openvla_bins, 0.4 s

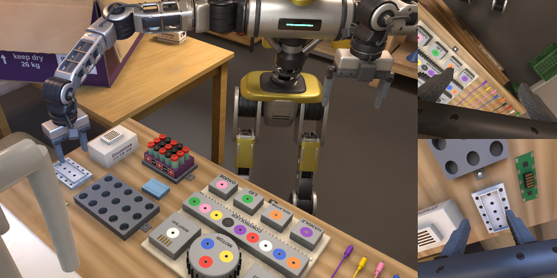R -385 39 1082, -6 75 65, -71 43 -56, 61. L 331 -87 885, -1 79 62, 100 5 -5, 110. Base. Camera 797, 1 -79 -62

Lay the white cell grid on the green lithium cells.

118 152 147 120 118 109 140 128 128 128 128 128 128 255 128 128 128
